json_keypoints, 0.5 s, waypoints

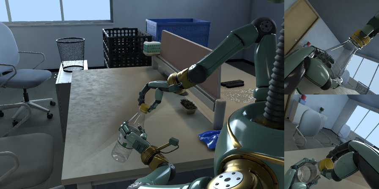R 424 -124 230, 36 22 -91, 92 -27 30, 24, tips 14 21 104, 21 58 105, 5 58 106. L 472 -119 146, 62 -78 11, -70 -61 -39, 35, tips 11 -15 103, 18 -64 104, 4 -62 105. Camera 42 513 564, 49 -79 -37, -85 -53 0
{"right": {"points": [381.6, -150.5, 339.3, 404.2, -118.5, 223.7, 444.7, -130.5, 236.8], "thumb": [13.6, 20.9, 104.1], "index": [20.6, 58.1, 105.5], "middle": [5.2, 57.5, 105.6]}, "left": {"points": [397.5, -25.7, 133.1, 452.5, -135.9, 135.2, 491.0, -102.4, 156.5], "thumb": [10.9, -15.2, 103.0], "index": [17.7, -64.4, 103.8], "middle": [3.5, -61.9, 104.6]}}

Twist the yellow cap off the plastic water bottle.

{"right": {"points": [380.6, -152.9, 338.3, 414.4, -135.2, 223.6, 434.5, -117.9, 235.9], "thumb": [11.8, 35.7, 100.1], "index": [18.6, 48.1, 102.7], "middle": [5.1, 48.7, 102.7]}, "left": {"points": [398.6, -26.5, 133.3, 458.7, -132.2, 138.3, 486.9, -107.7, 153.7], "thumb": [17.7, -48.2, 93.0], "index": [16.7, -43.5, 99.7], "middle": [3.5, -48.4, 99.9]}}
